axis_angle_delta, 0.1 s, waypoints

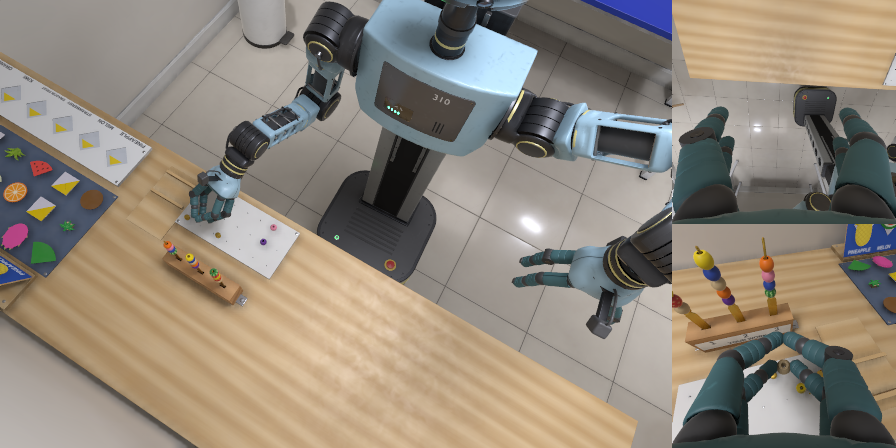R 481 -353 113, 75 -22 -62, -28 -96 0, 0, tips 19 -7 130, 19 6 130, -19 14 132, -19 -15 132. L 405 342 456, 0 0 -100, 0 -100 0, 112, tips 19 66 131, 19 -66 131, -19 -66 131, -19 66 131. Base. Camera 716 68 1078, -36 -12 -93, -47 88 6

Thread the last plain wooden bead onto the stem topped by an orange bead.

right position: 2.4 -0.4 4.0; rotation: -0.07 -0.02 1.00 6.4; thumb: 0.0 0.1 0.0; index: 0.0 0.0 -0.1; middle: 0.0 -0.7 -0.3; ring: 0.0 0.8 -0.3
left position: 0.0 0.0 0.0
base: 0.0 0.0 0.0
